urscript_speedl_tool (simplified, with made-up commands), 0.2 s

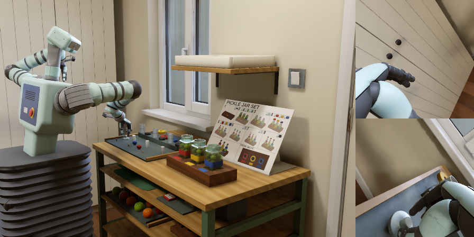R -303 491 2022, 1 100 0, 63 -1 77, 13, tips 13 22 105, 13 57 105, 6 37 62. L -686 180 2164, 0 100 -1, 26 -1 -97, 81, tips 13 10 103, 18 -89 104, 3 -90 105. Base. Camera 525, 0 19 98, 100 1 0

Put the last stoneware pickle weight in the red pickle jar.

right: speedl(in_tool([0.001, 0.000, 0.002, 0.00, 0.00, 0.00]), a=5)
right: rq_move(238)
right: set_thumb([0.000, 0.011, 0.000])
right: set_index([0.000, -0.011, 0.000])
right: set_middle([0.000, 0.000, 0.000])
left: speedl(in_tool([0.000, 0.000, 0.000, 0.00, 0.00, 0.00]), a=5)
left: rq_move(0)
left: set_thumb([0.000, 0.000, 0.000])
left: set_index([0.000, 0.000, 0.000])
left: set_middle([0.000, 0.000, 0.000])
set_base([0.000, 0.000, 0.00])
